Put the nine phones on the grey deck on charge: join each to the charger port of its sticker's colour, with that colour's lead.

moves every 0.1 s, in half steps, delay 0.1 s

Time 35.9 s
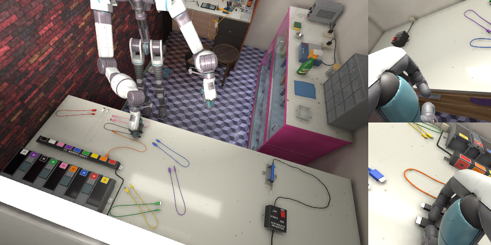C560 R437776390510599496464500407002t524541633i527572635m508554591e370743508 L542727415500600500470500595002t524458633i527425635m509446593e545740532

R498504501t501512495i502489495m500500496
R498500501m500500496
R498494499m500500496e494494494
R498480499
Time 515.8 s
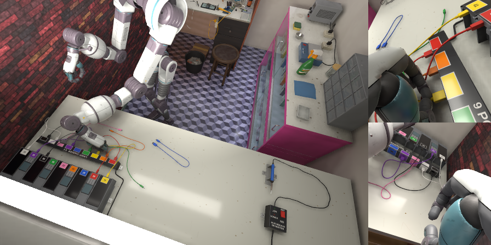C560 R341727459500600500453500412002t524542633i527575635m509554593e376755556 L380775358497599490402499520000t522450631i528435634m508445583e429739455

Lt501511502i498489501m500499504
Lt500504501i499496501m500500503
Lt499500500
L500494500t500498500i500501500m500500502
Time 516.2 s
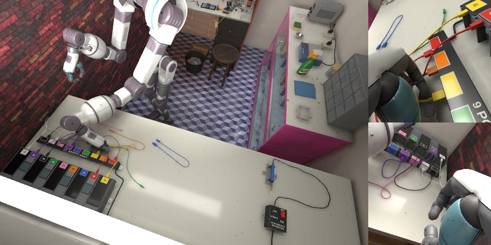C560 R341727459500600500453500412002t524542633i527575635m509554593e376755556 L380775358497599490402499520010t524463634i526421635m508445590e429739455

L502474501m500501502e488498510
L507448504500504500500e478498523
L525422505500518500500e494510529
L550412506499534498500t500502500i500499500e534530521
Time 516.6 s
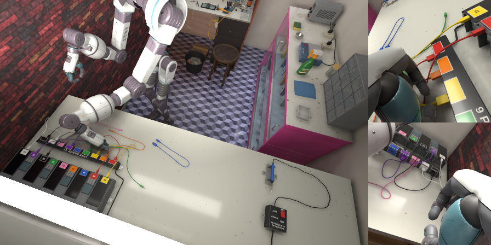C560 R341727459500600500453500412002t524542633i527575635m509554593e376756556 L381770358497599490402499521007t524461634i526422635m508446593e427738457

L589436504499552498500e606560505
L621470505500568500500e662576503
L640494505502582499500e693576514
L642500507500592500500e708562522
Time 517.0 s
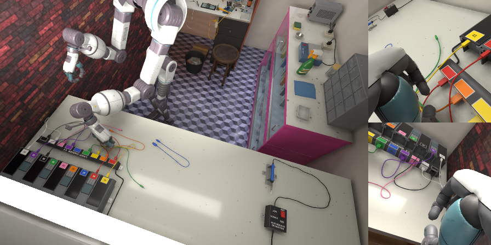C560 R341727460501600500453500412002t524542633i527575635m509554593e376756556 L398756360494599492416499555009t524463634i526421635m508446593e446749460

L640504507500596500500e719542525
L636506508500598500500e722518522
L636506507500594500500e720494521
L636514507502590499500e714474522
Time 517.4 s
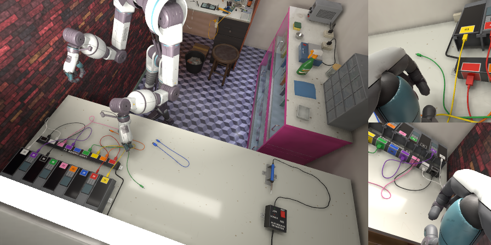C560 R341727459500600500453500412002t524542633i527575635m509554593e376756555 L427757361490599497471500596010t524463634i526421635m508446593e491759464

L629516504501582502500
L623520504501570504500
L606528503503554503500
L584532501502538501500
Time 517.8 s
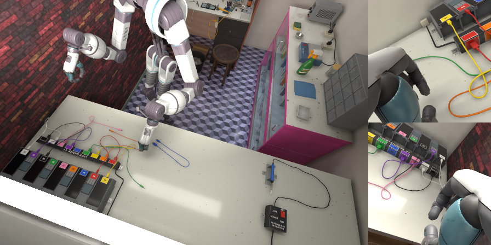C560 R342727459500600500453500412002t524542633i527575635m509554593e376756556 L455760363491600503530500595010t524463634i526421635m508446593e532751469

L559534501501524502500
L540534500501514502500
L523522501
hold
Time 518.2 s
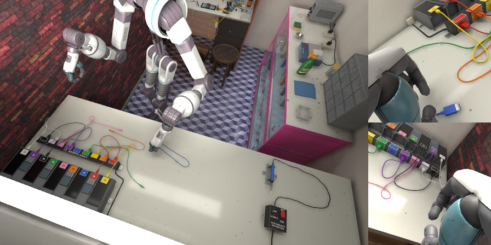C560 R341727459500600500453500412002t524542633i527575635m509554593e376756556 L469767363491599505549500587010t524463634i526421635m508446593e546745474

hold
hold
L487516506503500497500
L477530513505500496500
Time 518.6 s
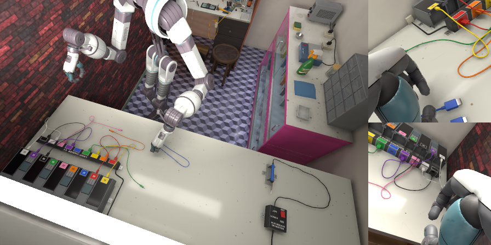C560 R341727459500600500453500412002t524542633i527575635m509554593e376756556 L470768363491599505550500587010t524463634i526421635m508446593e547745475

L477536513503498497500
L482536510503498497500
L489530505
L496522501
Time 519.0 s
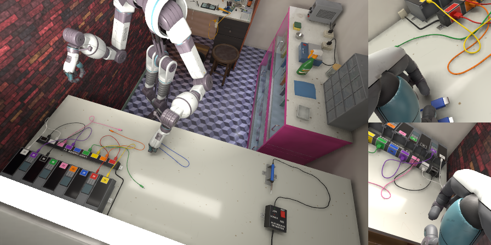C560 R341727459500600500453500412002t524542633i527575635m509554593e376756556 L466775366493599509549496587010t524463634i526421635m508446593e544746475

L497514497
L496510493
L497510497
L502512499
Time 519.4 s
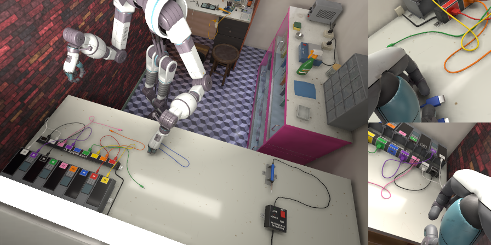C560 R341727460500600500453500412002t524542633i527575635m509554593e376756556 L465778365494599509549495587009t524463633i526421635m508446593e543747474

L503512503i500499500
hold
Lt500502501
hold
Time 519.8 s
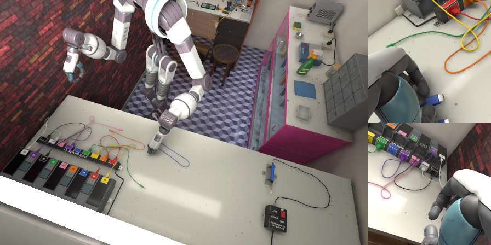C560 R341727460500600500453500412002t524542633i527575635m509554593e376756556 L465778365494599509549495587008t524462632i526420635m508446593e543747475

Lt500503502
Li499500501
Lt500504502
hold
Lt500501501i500500501
Lt500496501i500504501
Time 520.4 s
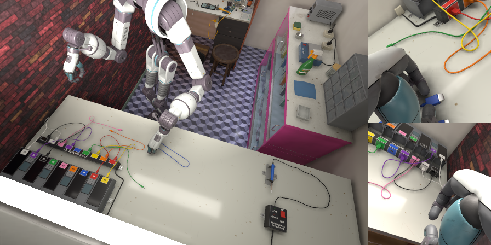C560 R341727460500600500453500412002t524542633i527575635m509554593e376756556 L464778365494599509549495587009t524462633i526421635m508446593e543747474

hold
Li501505500
Lt500497500i501505500
Lt500503500
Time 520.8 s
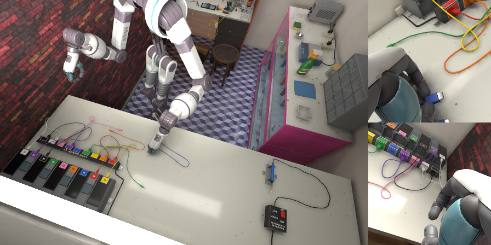C560 R341727460500600500453500412002t524542633i527575635m509554593e376756556 L465778365494599509549495587003t525458633i527425635m508446593e543747475

Lt500499499i500502499m500500499
Lt501494497i501506497m500500496
Lt501489495i501509496
L502506501m500500496
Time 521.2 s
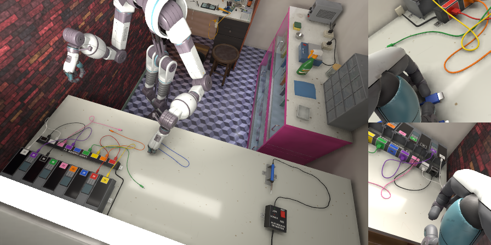C560 R341727459500600500453500412002t524542633i527575635m509554593e376756556 L464778365493599509549496587002t525458632i527426634m508446590e543747475

L502504501t501490496i502510496m500500496
L502500501m500500496
L502492501m500500496
L501474502
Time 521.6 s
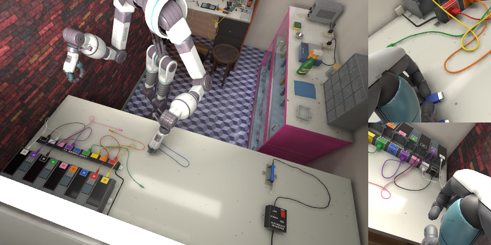C560 R341727459500600500453500412002t524542633i527575635m509554593e376756555 L465777366493599509549495587001t525457632i527426635m509446585e543747475

L500456500t500493497i501508496m500500496e500496487
L500466500t500496499i500505498
L500488500m500500496
Lm500499497
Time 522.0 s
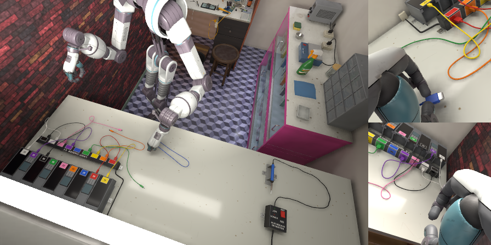C560 R341727459500600500453500412002t524542633i527575635m509554593e376755555 L465771366493599509549496587001t524458633i527426635m509446581e543746473

hold
Lm500499499
hold
L490494503
L473482508
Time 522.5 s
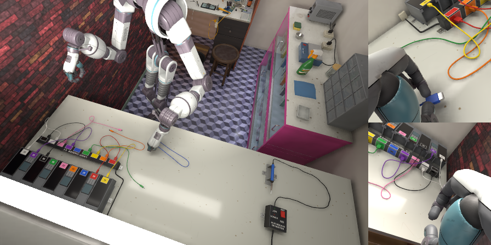C560 R341727459500600500453500412002t524542633i527575635m509554593e376756555 L465771365493599509549495587002t524458633i527426635m509444578e544746473

L448468514
L421460516
L402456513t500495498i501506497
L394460509t501493498i502507497
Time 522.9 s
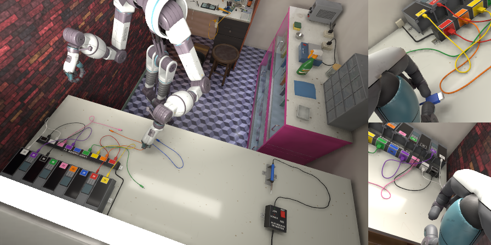C560 R342727459500600500453500412002t524542633i527575635m509554593e376756555 L454765368493599509549496587002t524458633i527426635m509444578e539748469

L394464507500498500500t501492497i502508496
L397468504500492500500t501491496i502510495
L396472502499480502500t501490496i501511494
L392478504499460502500i501512494
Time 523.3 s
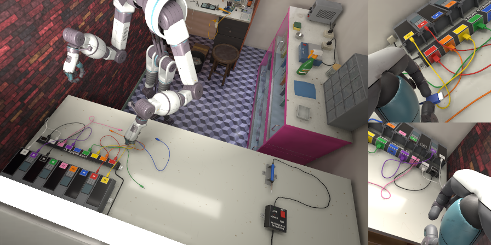C560 R341727459500600500453500412002t524542633i527575635m509554593e376755555 L429756369493599508545495589001t525457633i527426636m509444578e518751456

L389482507498442501500t501489495i502512494
L385484506498428499500
L383488507496418499500
L383492507495410497500
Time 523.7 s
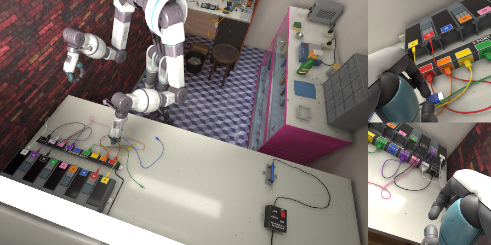C560 R341727459500600500453500412002t524542633i527575635m509554593e376755555 L408753370490599505509496600001t524457633i527427636m509444578e494755455

L385498508497408497500
L385504506496408495500
L389510505496412495500
L397516504496420495500e317432537
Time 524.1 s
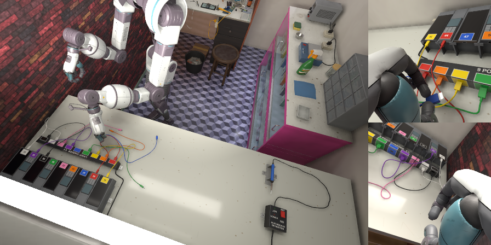C560 R341727459500600500453500412002t524542633i527575635m509554593e376755555 L383751371491600497445498583001t524457633i527427636m509444578e452751459

L406524501498430494500e322420548
L413546502501438496500e354414530
L422570497499442496500
L441580493499458498500e441438472
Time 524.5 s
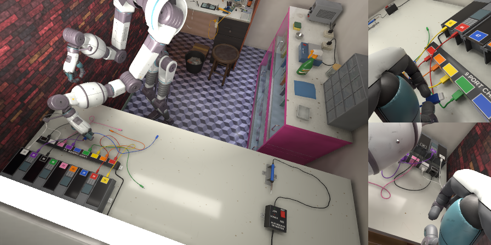C560 R341727460500600500453500412002t524542633i527575635m509554593e376755556 L362756371497600493410500543001t524457633i527427636m509444578e417735465

L462574491500476500500e481464458
L484558488500488500500e504484459
L493540490e512494469
L496522495e511500482
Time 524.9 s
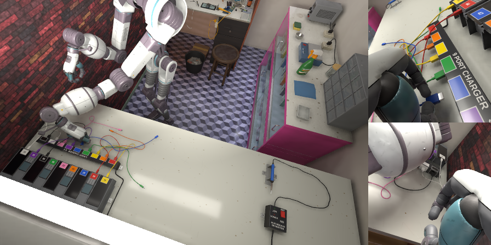C560 R341727459500600500453500412002t524542633i527575635m509554593e376756555 L353772369501600492402503521001t524457633i527427636m509444578e409724456

hold
Lt501491496i502510495
Lt500495498i501506497
hold
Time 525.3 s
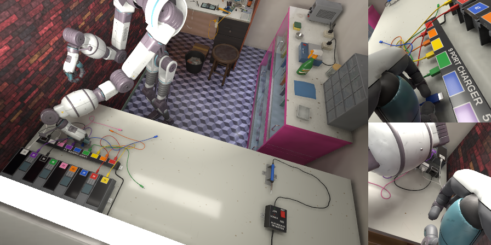C560 R341727459500600500453500412002t524542633i527575635m509554593e376756555 L352774368500600492402502522001t524457633i527427636m509444578e410724455

L502502499
L502502499
L502502499
hold
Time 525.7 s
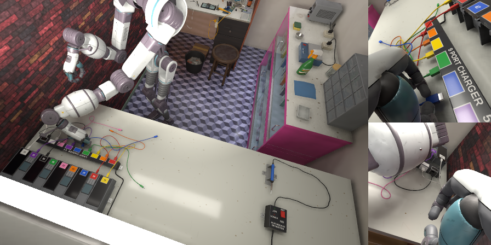C560 R341727459500600500453500412002t524542633i527575635m509554593e376756556 L353774368500600492402502522001t524457633i527426636m509444578e410725455

hold
L500498494498498501500
L498496488498496501500e504492484
L496496489e506492479
L498500492e507494483
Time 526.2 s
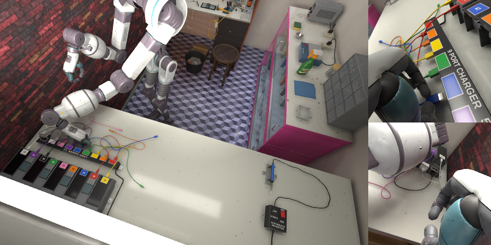C560 R341727459500600500453500412002t524542633i527575635m509554593e376756555 L353773367500600491402502520001t524457633i527426636m509444578e411724452

L497500497501500502500
hold
hold
hold
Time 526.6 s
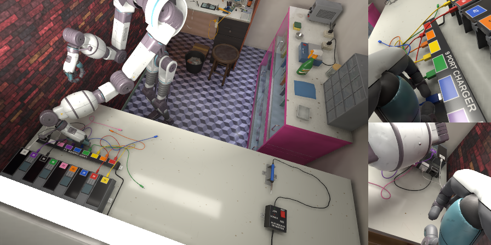C560 R341727459500600500453500412002t524542633i527575635m509554593e376756555 L352773366500600491402501520001t524457633i527426636m509444578e411723451

hold
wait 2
L498498501
hold
hold
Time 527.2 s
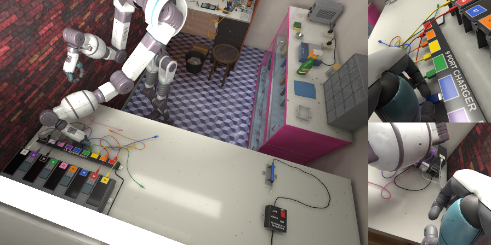C560 R341727459500600500453500412002t524542633i527575635m509554593e376756556 L352773366499600491402501520001t524457633i527426636m509444578e411723451

hold
L499500498498500499500
L499500496497500497500e503494489
L499500496e504492484
L498500494e502494487
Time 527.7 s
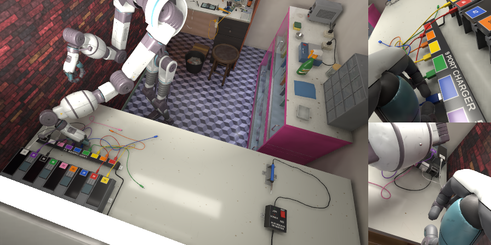C560 R341727459500600500453500412002t524542633i527575635m509554593e376756556 L352773366501600490402503520001t524457633i527426636m509444578e411723450

Lt501494497i501508496
Lt502492497i502509496
L499500498
Lt502490496i502510495
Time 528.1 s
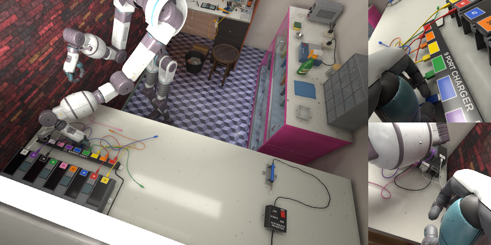C560 R341727459500600500453500412002t524542633i527575635m509554593e376756556 L352773365501599490402503520002t523457633i527427636m509444578e412722449

Lt503489495i502511494
Lt503488494i502513493
L499502496500502494500t503485493i502515492
L496500493498502486500t503484492
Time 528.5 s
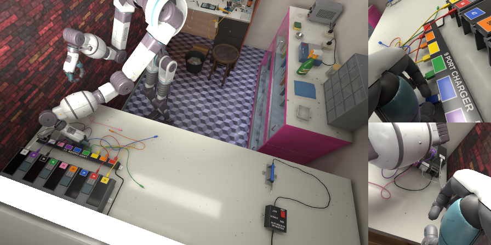C560 R341727459500600500453500412002t524542633i527575635m509554593e376756556 L352773365501599490402503520001t523457633i527427636m509444578e412722449

L497500490i503516491
L497500490499500496500
hold
L498502492
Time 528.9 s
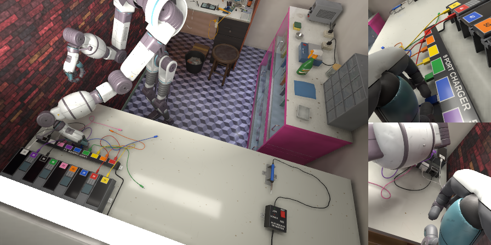C560 R341727460500600500453500412002t524542633i527575635m509554593e376755556 L352773364507599489403509521001t522457633i526426636m509444578e410719447

hold
hold
hold
hold
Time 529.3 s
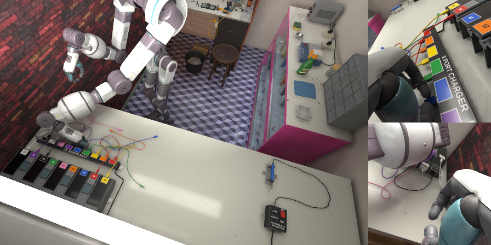C560 R341727459500600500453500412002t524542633i527575635m509554593e376755556 L351773364507599489403509521001t521457633i527426636m509444578e409718447

L500502500t505485493
L502500501t504489495i502512494
L502500501500500500500t502496498i501504498
L500500500t500500499i500499500
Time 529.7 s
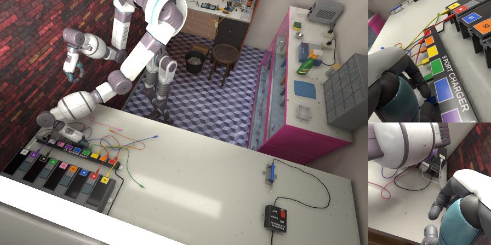C560 R341727459500600500453500412002t524542633i527575635m509554593e376756556 L352773364507599489403509521001t522457634i527427636m509444578e410719447

hold
Lt500501500i500498500
Lt500502500
Lt500503500i500497500
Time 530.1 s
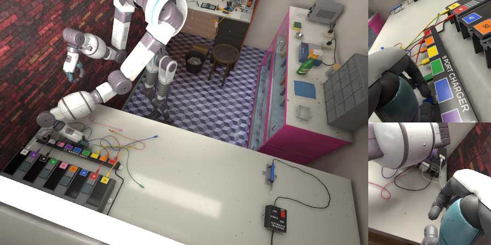C560 R341727459500600500453500412002t524542633i527575635m509554593e376755556 L352773364507599489403509521002t522457633i527425636m509444578e410719447

hold
Lt499503501
Lt499503501
L501502502501500502500t499503501
L504504511501500510500
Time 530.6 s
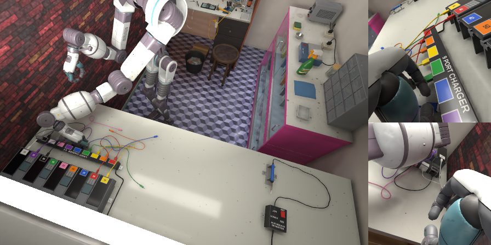C560 R341727459500600500453500412002t524542633i527575635m509554593e376755556 L352773364507599489403509521005t522459633i527423636m509444578e410719447

L508508520501500518500t500503500
L511512524502500514500t500502500
L511514522t501499500m500501505
L504510513t502498500i500501499m500500507
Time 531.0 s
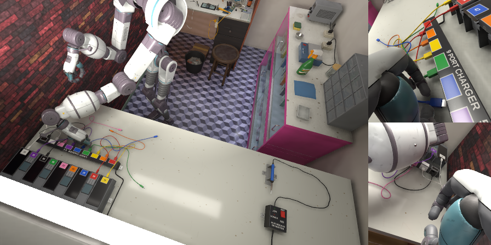C560 R341727459500600500453500412002t524542633i527575635m509554593e376756556 L353774367497599490402499521008t521462633i527423636m509444578e415727452

Lm500500507
Lt502498500m500500508
L500500500t501497500i500504500m500501508
Lt501496500i500505500
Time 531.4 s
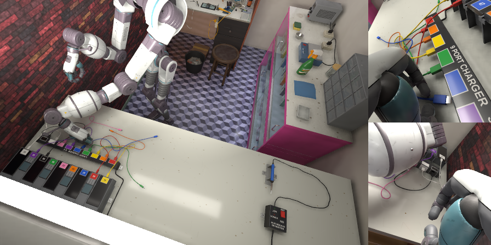C560 R341727459500600500453500412002t524542633i527575635m509554593e376755556 L353776369497599490402499521005t523460633i527424636m509445587e415728453

Lt501496500i501505500
Lt500496500i501505500
Lt500497500i501505500
Lt500497500i500505500
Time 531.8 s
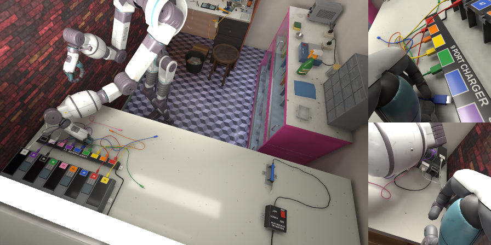C560 R341727459500600500453500412002t524542633i527575635m509554593e376756556 L353776369497599490402499521000t524456633i527429636m509446593e415728453

Lt500496500i500505500
Lt500496500i501505499
L500496500t500495500i501505499e496500507
L500490500t500495499e491500513
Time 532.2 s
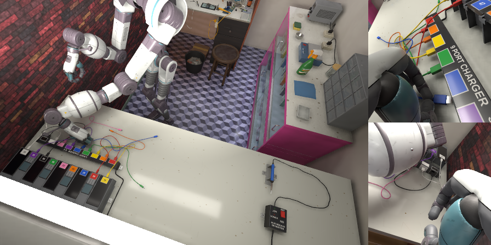C560 R341727459500600500453500412002t524542633i527575635m509554593e376755556 L353776369497599490402500521000t524452634i528435636m509446593e415728453

L498490499t500494499e492498509
L498498494t500494499e498494494
L497504490t500494499e504492486
L498502488t501494496i501507495m500500499e505494482
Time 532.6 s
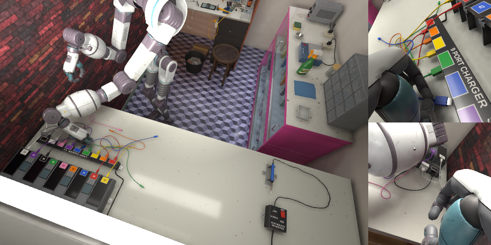C560 R341727459500600500453500412002t524542633i527575635m509554593e376756556 L353774369497599490402499521000t524450635i528435637m509446593e414727454

L499502490t502489493i502512492m500500496e507494481
L497502490t503485490i503516489e505494484
L496496489m500500496e505492484
L497500490t500498498i498500499m500500496e505492484
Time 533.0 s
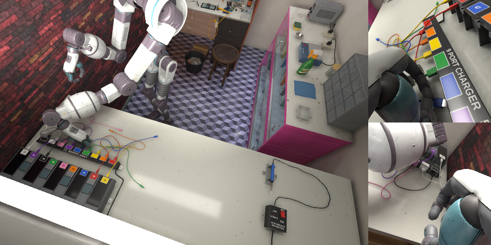C560 R341727459500600500453500412002t524542633i527575635m509554593e376756555 L353775366498599490402500521000t524449634i530436636m509446590e415726450

L498500492t501499499i499498500e505494488
L499500496m500500501e503498495
Li501501499m500500501e502502501
Lt501498499
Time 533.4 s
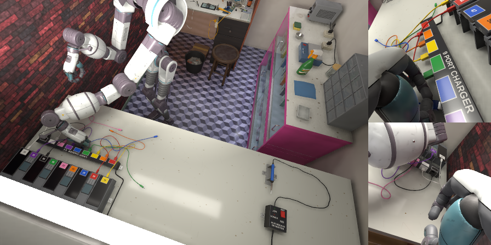C560 R341727459500600500453500412002t524542633i527575635m509554593e376756555 L352775365498599490402500521000t523450634i528434636m509446586e415725447

Lm500500499
hold
Lm500500499
Lm500500499
L499500498
hold
